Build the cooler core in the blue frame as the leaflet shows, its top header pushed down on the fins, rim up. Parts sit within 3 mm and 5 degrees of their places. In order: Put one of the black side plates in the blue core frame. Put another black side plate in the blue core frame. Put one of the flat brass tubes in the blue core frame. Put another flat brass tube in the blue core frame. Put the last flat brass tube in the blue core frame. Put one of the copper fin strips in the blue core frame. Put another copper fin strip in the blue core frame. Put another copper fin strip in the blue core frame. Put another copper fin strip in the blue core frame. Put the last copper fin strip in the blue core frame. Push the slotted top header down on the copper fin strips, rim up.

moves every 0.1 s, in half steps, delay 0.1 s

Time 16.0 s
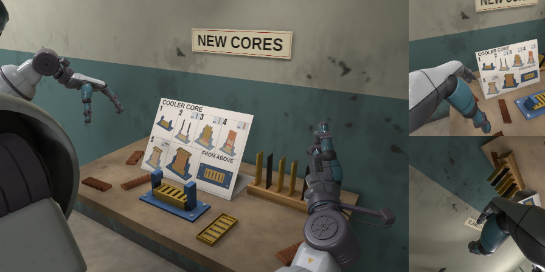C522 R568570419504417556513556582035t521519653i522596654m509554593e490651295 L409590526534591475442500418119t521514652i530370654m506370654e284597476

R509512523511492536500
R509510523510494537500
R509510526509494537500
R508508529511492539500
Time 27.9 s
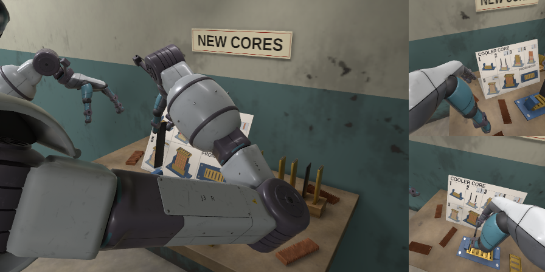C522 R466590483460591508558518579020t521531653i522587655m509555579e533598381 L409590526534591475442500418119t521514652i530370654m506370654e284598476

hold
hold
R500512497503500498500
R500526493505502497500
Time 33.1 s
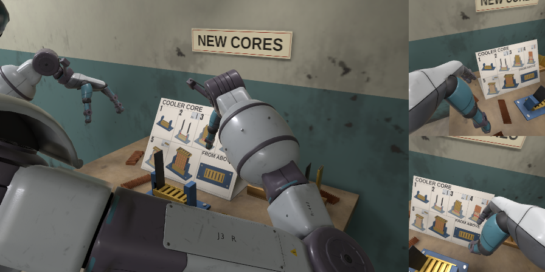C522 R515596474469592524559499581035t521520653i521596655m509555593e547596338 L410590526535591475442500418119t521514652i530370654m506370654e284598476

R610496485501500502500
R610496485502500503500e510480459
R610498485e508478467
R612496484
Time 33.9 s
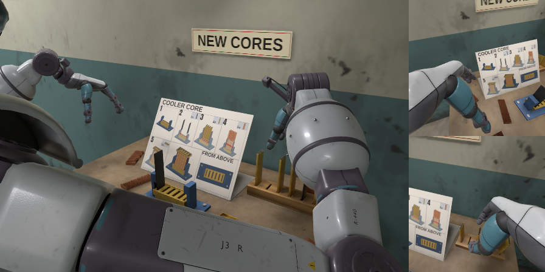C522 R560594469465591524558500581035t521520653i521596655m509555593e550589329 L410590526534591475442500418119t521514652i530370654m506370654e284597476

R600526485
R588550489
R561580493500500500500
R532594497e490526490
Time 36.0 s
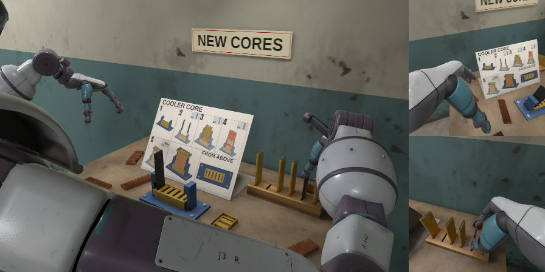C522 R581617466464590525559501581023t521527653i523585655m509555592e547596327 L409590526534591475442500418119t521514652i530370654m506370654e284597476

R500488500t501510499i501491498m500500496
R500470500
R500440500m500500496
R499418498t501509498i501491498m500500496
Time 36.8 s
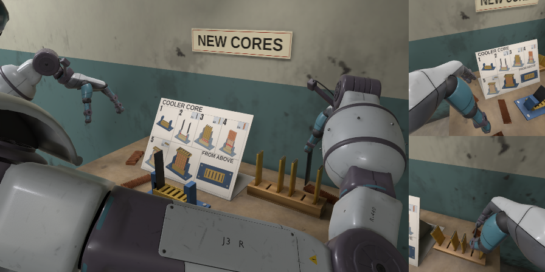C522 R581590466463590523559503581021t521529653i523584655m509555582e551585332 L410590526534591475442500418119t521514652i530370654m506370654e284597476

R474396501494500502500m500500497
R457408501
R434434503495500503500m500501498
R415456504
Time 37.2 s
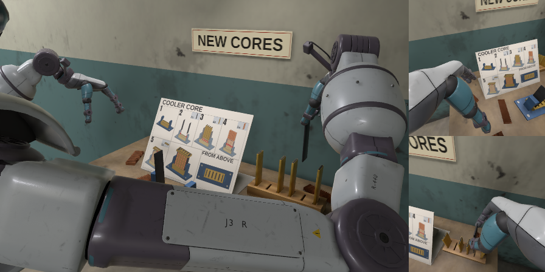C522 R572572466462590521559506580021t521529653i523584655m509555579e553578337 L410590526534591475442500418119t521514652i530370654m506370654e284597476

R400482505495500503500e501496502
R392500503495500503500e500502500
R386512505495498503500e498508504
R385518504495498503500
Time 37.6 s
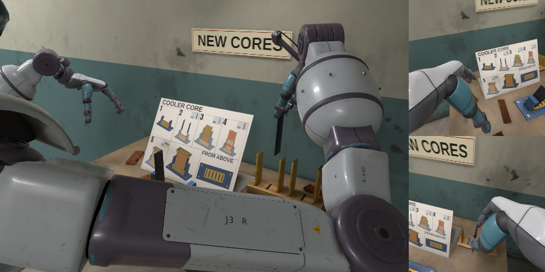C522 R551571467461590518559510580021t521529653i523584655m509556579e553579337 L410590526534591475442500418119t521514652i530370654m506370654e284598476

R385522504495498503500
R386522505495500503500
R384522506495500503500
R384522506493500505500
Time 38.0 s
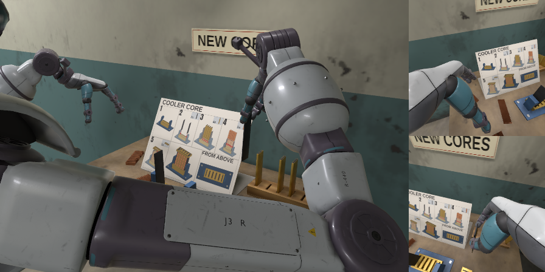C522 R527575467460590515559513580021t521529653i523584655m509556579e552582340 L410590526534591475442500418119t521514652i530370654m506370654e284597476

R385522504
R386522505495498503500e491514536
R390530505495498503500
R397536504
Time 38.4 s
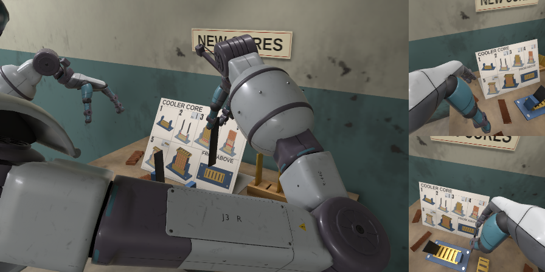C522 R504581468458590512559517579021t521529653i523584655m509556579e549586347 L410590526534591475442500418119t521514652i530370654m506370654e284597476

R414542503497500502500
R431540503
R454534501
R471526501500498503500
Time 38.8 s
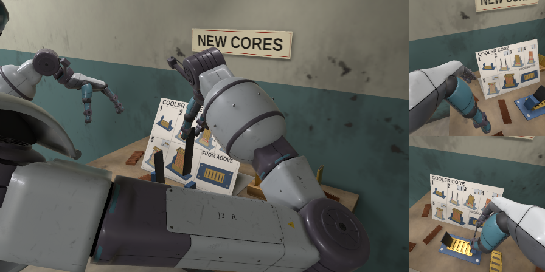C522 R489589468458590511559518579021t521529653i523584655m509556579e546591353 L409590526534591475442500418119t521514652i530370654m506370654e284597476

R487514499
hold
hold
hold
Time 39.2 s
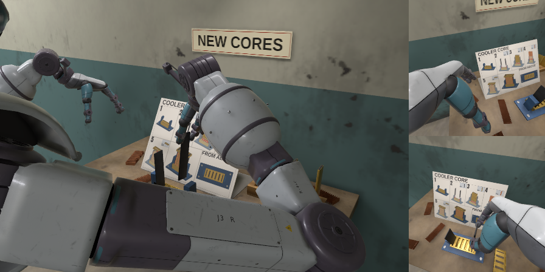C522 R487591468457590510558519579021t521529653i523584655m509556579e546593352 L410590526534591475442500418119t521514652i530370654m506370654e284597476

R504512499
R506526498500498503500
R505542497
R503548498500498503500
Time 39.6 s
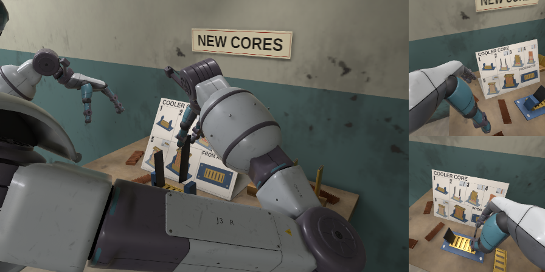C522 R488595468455589510557520580021t521529653i523584655m509556579e545595350 L410590526534591475442500418119t521514652i530370654m506370654e284597476

R504550499
R505546504e498514480
R506534505
R507524510
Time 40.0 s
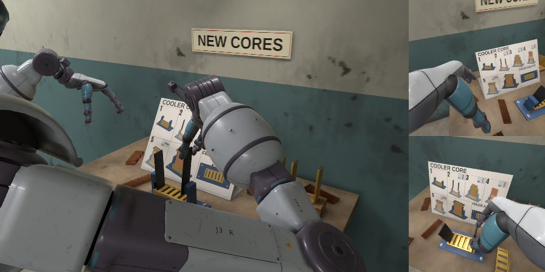C522 R489605468455589509556520580021t521529653i523584655m509556579e545598346 L410590526534591475442500418119t521514652i530370654m506370654e284597476

R507518510
R507516510
R507514510
R506512508502502499500
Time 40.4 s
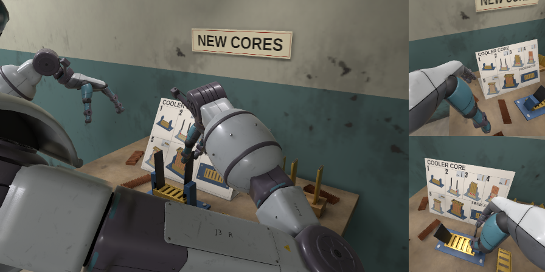C522 R490608470455589509556520580021t521529653i523584655m509556579e544600346 L410590526534591475442500418119t521514652i530370654m506370654e284597476

R500510500505500497500
R493508490508500494500
R488508479513500494500
R486508473517500493500
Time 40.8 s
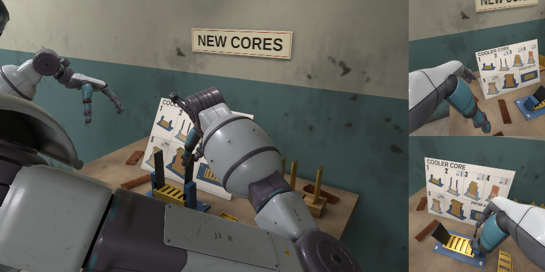C522 R490610469458590514557514581021t522529653i523584655m509556579e544602343 L410590526534591475442500418119t521514652i530370654m506370654e284597476

R485510472519500492500
R485510476516500491500
R491506484
R497502495503500498500
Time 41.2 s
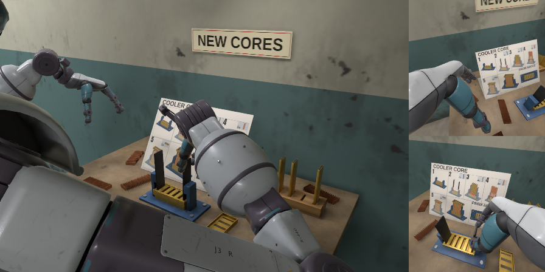C522 R487612465463590523558503582021t522529653i523584655m509556579e543604334 L409590526534591475442500418119t521514652i530370654m506370654e284597476

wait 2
Rt500507499i501493499
Rt500502500i500498500
Rt500499500i500501500
hold
Rt500499500i500501500
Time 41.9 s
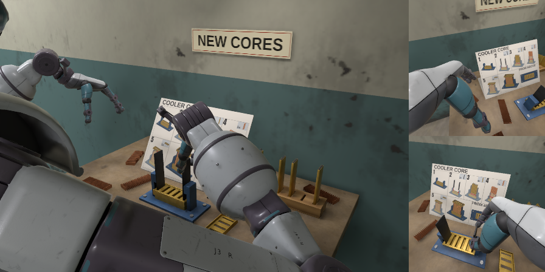C522 R487612465463590524558502582024t522526653i523586655m509556579e543604334 L410590526534591475442500418119t521514652i530370654m506370654e284597476

Ri500501500
Rt500497500i500503500
Rt500493500i499508500m500499504
Rt500494500m500500507
Rt500497500m500500507
Rt500501500m500500508
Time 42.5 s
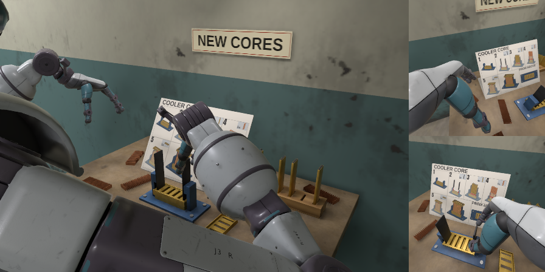C522 R487612465463590524558502582033t522521653i522593655m509555584e543604334 L410590526534591475442500418119t521514652i530370654m506370654e284597476

Rm500499506
Rm500499506
hold
hold
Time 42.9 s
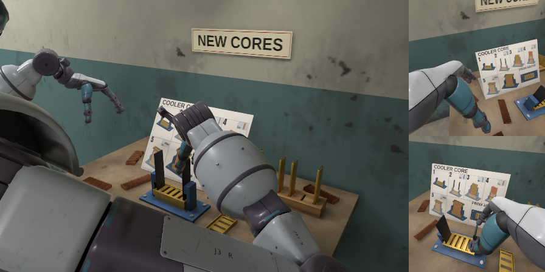C522 R487612465463590524558502582032t522522653i522594655m509554592e543604334 L410590526534591475442500418119t521514652i530370654m506370654e284597476

R500474500t500498500i500502500
R506446501
R529424499i500502500e520458510
R557426501e523450498
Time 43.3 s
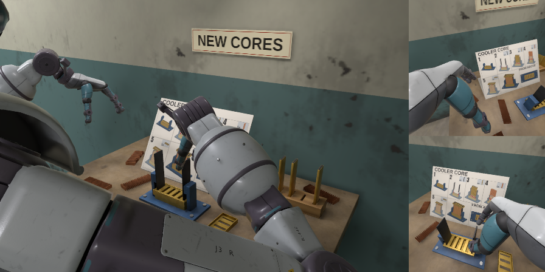C522 R488605465463590524558502582034t522521653i522595655m509554593e545600336 L410590526534591475442500418119t521514652i530370654m506370654e284597476

R588444503499500498500
R606472508
R613490520498500497500
R610496534498502497500
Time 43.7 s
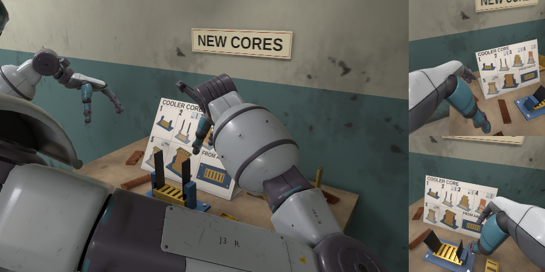C522 R506596466464590523558503582034t522520653i522596655m509554593e548593332 L410590526534591475442500418119t521514652i530370654m506370654e284598476

R605494548498502497500
R601496556499502496500
R599498560498502494500e503484542
R599504560
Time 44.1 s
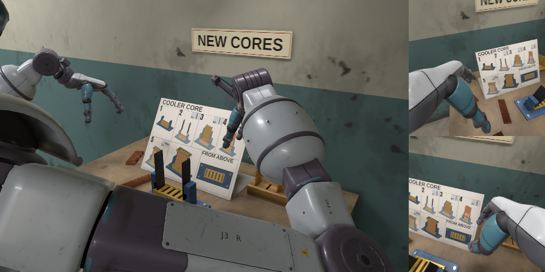C522 R527595476465591521558503581034t522520653i522596655m509554593e549590339 L409590526534591475442500418119t521514652i530370654m506370654e284597476

R592520557499502496500
R582548550499500496500
R557578538501500494500
R535596522501502494500
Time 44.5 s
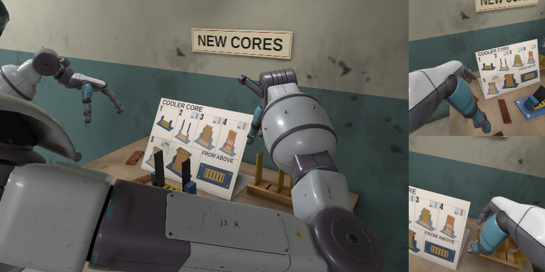C522 R546601487467592520558503582034t522520653i522596655m509554593e548592347 L410590526534591475442500418119t521514652i530370654m506370654e284597476

R513592511e489532491
R504568502
R499538498
hold
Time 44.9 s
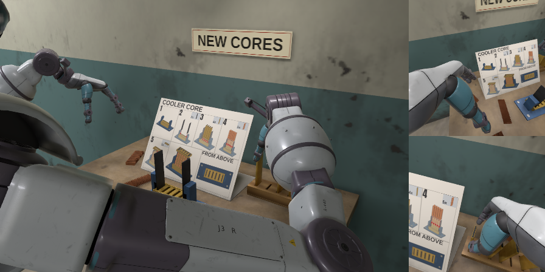C522 R549617489469593520559502581034t522520653i522596655m509554593e546597345 L410590526534591475442500418119t521514652i530370654m506370654e284598476

R498502501500500500500
hold
Rt500502500i500498500
R497498502499500498500t499505500i500495500
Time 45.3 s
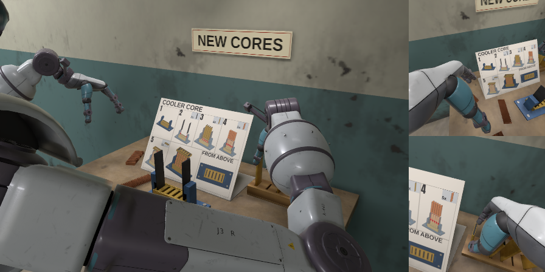C522 R548618489469593521559502581034t522520653i522596655m509554593e546597345 L409590526534591475442500418119t521514652i530370654m506370654e284598476

R492496503498502497500i500495500
R492496503t500505500i501494500
R497498502t501504500i501494500 L500500500
Ri501494500
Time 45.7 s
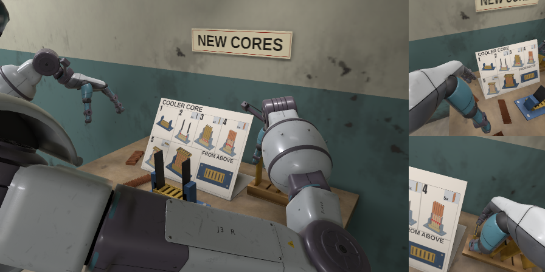C522 R547617490471593520559502581026t521526653i522590655m509554593e546597346 L409590526534591475442500418119t521514652i530370654m506370654e284598476

Rt500504500i500495500
Ri500495500
Rt500502499i500497499
Rt500506498i501493498m500500497
Rt501512498i502489497m500499496
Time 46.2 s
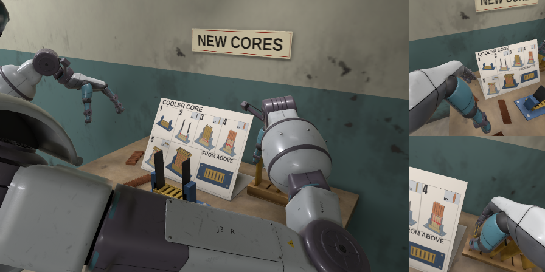C522 R547617490471593520559502581022t521527653i523585655m509554593e546597346 L410590526534591475442500418119t521514652i530370654m506370654e284598476

Rt501513498i502488498
R500498500m500500496
R498494501m500500496
R498472501i501488497m500500496
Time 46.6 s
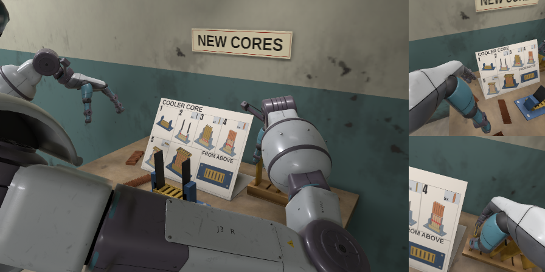C522 R547617490471593520559502581020t522529653i523584655m509554588e546596346 L410590526534591475442500418119t521514652i530370654m506370654e284598476

R500448500m500500496
R502416499
R500396500498500501500m500500496e515452524
R501382502497500502500e515442531
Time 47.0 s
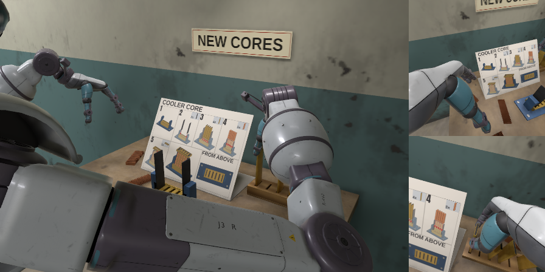C522 R547605490471593520559501581020t522529653i523584655m509554583e547591349 L410590526534591475442500418119t521514652i530370654m506370654e284598476

R501382502495500503500m500501497e513442535
R500384500e509444537
R498384501497500502500e508442539
R492384499497500502500m500501499
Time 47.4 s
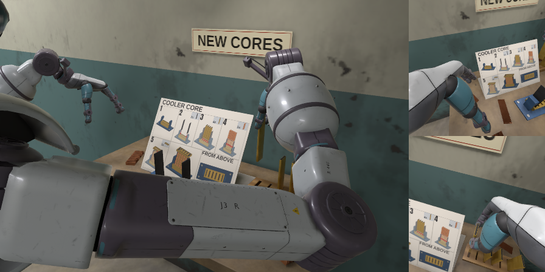C522 R547581490469593518559504580020t522529653i523584655m509555580e550579356 L410590526534591475442500418119t521514652i530370654m506370654e284598476

R476392497495500503500
R442430495495500503500
R409472493495500503500
R395516491495500503500
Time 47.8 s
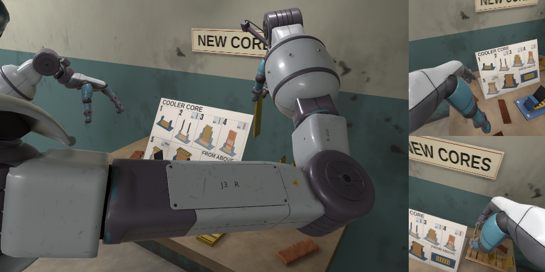C522 R539563489467593515559508580021t522529653i523584655m509556579e549572362 L410590526534591475442500418119t521514652i530370654m506370654e284598476

R394536489495498503500e493520505
R394552489495498503500e492526503
R395550491495498503500e490528510
R395552491495500503500e488532514
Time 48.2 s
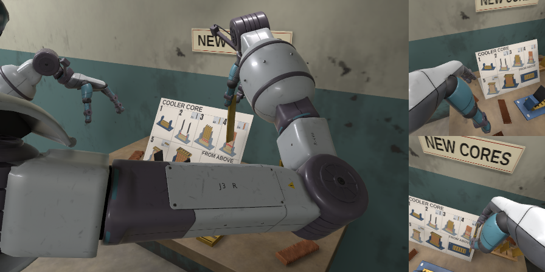C522 R518570486465593513559511580021t522529653i523584655m509556579e548577363 L410590526534591475442500418119t521514652i530370654m506370654e284597476

R395550491495500503500e486530518
R395550491495500503500e485530520
R395550491495498503500
R395550491495498503500
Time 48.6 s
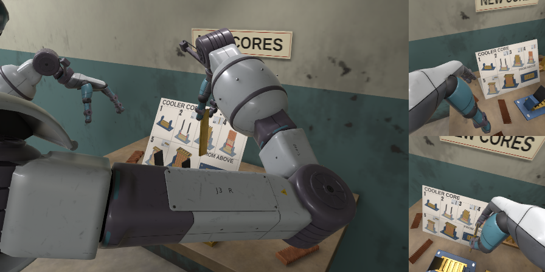C522 R496581484464593510559515579021t522529653i523584655m509556579e545584367 L410590526534591475442500418119t521514652i530370654m506370654e284598476

R397550490495500503500
R400558490
R410562491497500502500
R438564493497498502500e483534507
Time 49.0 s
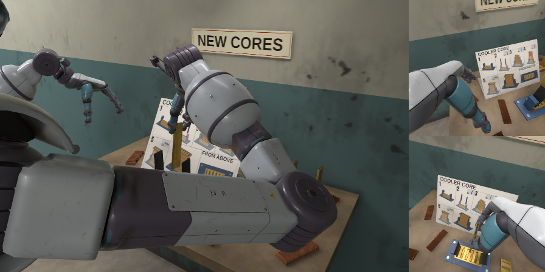C522 R476592482462592508559517579021t522529653i523584655m509556579e539592373 L410590526534591475442500418119t521514652i530370654m506370654e284598476

R468554496
R492534499
hold
hold
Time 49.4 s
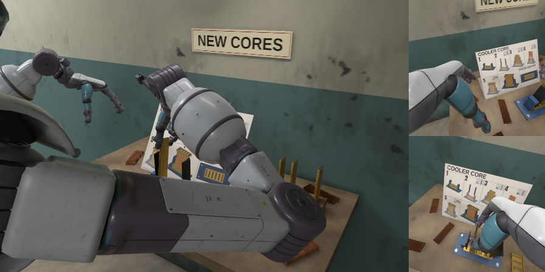C522 R469601481462592506558519579021t522529653i523584655m509556579e538595373 L410590526534591475442500418119t521514652i530370654m506370654e284597476

hold
R504512502500502500500
R507526503500504500500
R508532504500504500500
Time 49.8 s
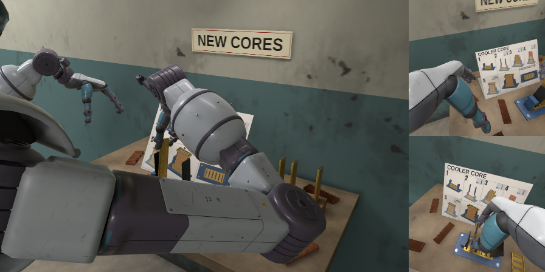C522 R470602481462592507559519579021t522529653i523584655m509556579e538597372 L409590526534591475442500418119t521514652i530370654m506370654e284598476

R506526505502504499500
R506518508
R506516508
R507514510
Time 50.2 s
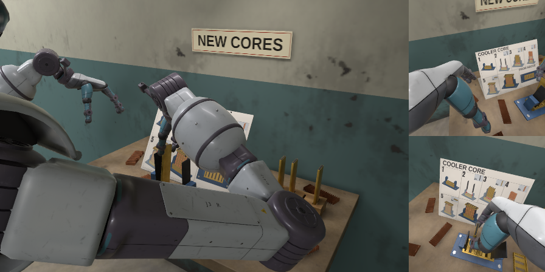C522 R471607482462592508561518577021t522529653i523584655m509556579e537599371 L410590526534591475442500418119t521514652i530370654m506370654e284598476

R506514508
R500512500503500498500
R494510492508500494500
R487508482513500491500
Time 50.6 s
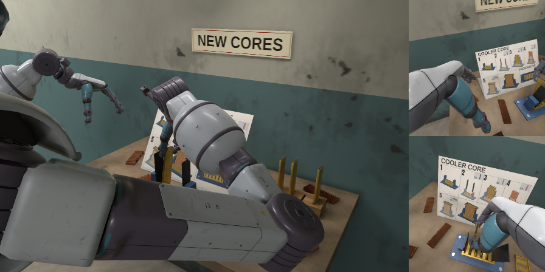C522 R472610483463592509561517578021t522529653i523584655m509556579e537600369 L410590526534591475442500418119t521514652i530370654m506370654e284598476

R483510476516500488500
R481512474516500488500e505510472
R485512479515500490500
R491506487
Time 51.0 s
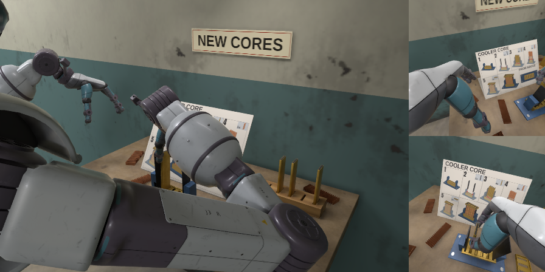C522 R469612479470593519561504579021t522529653i523584655m509556579e538602364 L410590526534591475442500418119t521514652i530370654m506370654e284598476

R497506495503500498500
hold
hold
Rt501509498i501491498
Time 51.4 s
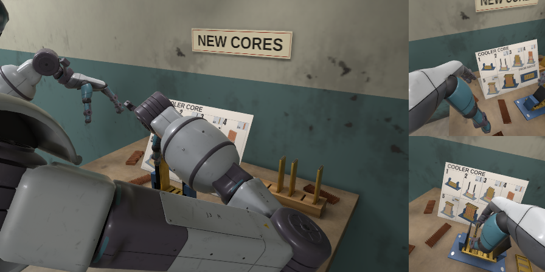C522 R468612478472593521561501579021t522528653i523584655m509556579e538603363 L410590526534591475442500418119t521514652i530370654m506370654e284598476

Rt500503500i500497500
Rt500499500i500501500
hold
Ri500501500
Rt500499500i500501500
Rt500497500i499503500
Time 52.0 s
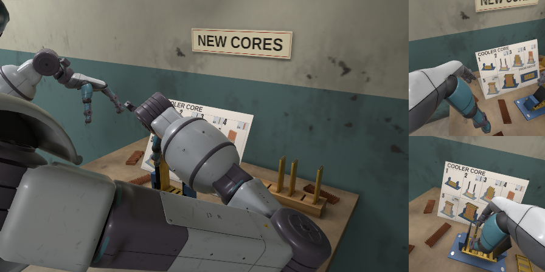C522 R468613478472593521561501579024t522527653i522586655m509556579e538603363 L410590526534591475442500418119t521514652i530370654m506370654e284598476

Rt500493500i499509500m500499504
Rt500494500i499507500m500499508
Rt500498500m500498509
Rm499500509
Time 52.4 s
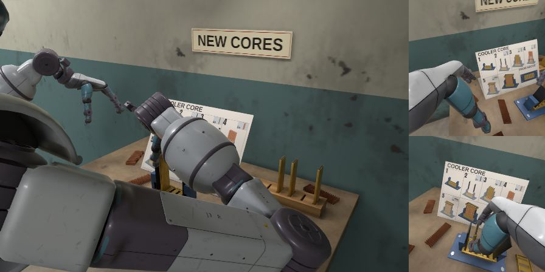C522 R468613478472593521561501579032t521521653i521593655m509554586e538603363 L410590526534591475442500418119t521514652i530370654m506370654e284598476

hold
Rm500501504
Rm500500502
hold
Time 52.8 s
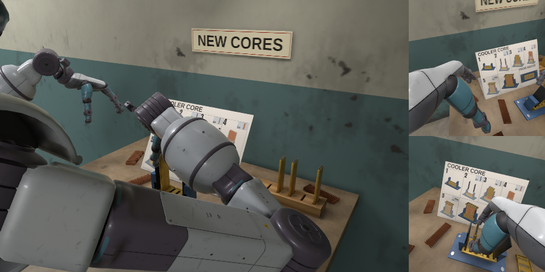C522 R468613478472593521561501579032t522522653i521594655m508554592e538603363 L410590526534591475442500418119t521514652i530370654m506370654e284598476

hold
R498472501t500498500i500503500
R500440500
R510410500e514454527
R527402500e520444518
